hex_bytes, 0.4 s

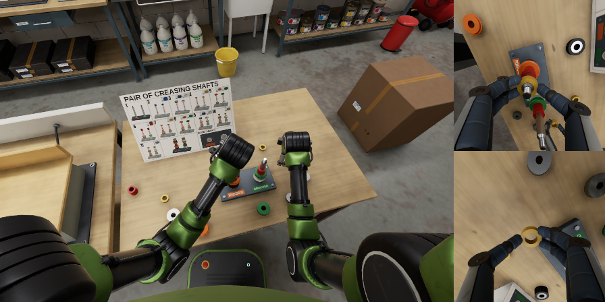R 245 771 437, 0 100 1, -25 1 -97, 24, tips 0 -20 144, 12 21 146, -12 22 146. L 26 672 340, -2 100 -2, 8 2 100, 23, tips 0 20 144, 12 -21 146, -12 -21 146. Base. Head 0 58. Camera 857, 0 85 52, 100 0 0

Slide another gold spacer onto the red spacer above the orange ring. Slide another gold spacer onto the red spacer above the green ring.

800800800800800800ED08008008008008008008008008007F9808984800800800EDF80082E80F8007E18058007DC80F800800800800800
